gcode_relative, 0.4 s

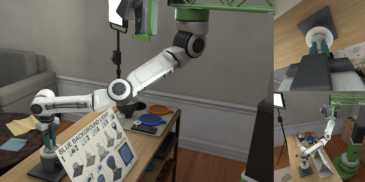R 712 501 941, 0 0 -100, -11 99 0, 19. Base. Camera -285 984 1608, 64 -68 -36, -72 -69 1

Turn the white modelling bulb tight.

G91 G1 X-0.2 Y0.4 Z0.1 A0.0 B0.0 C-6.9 S15.3
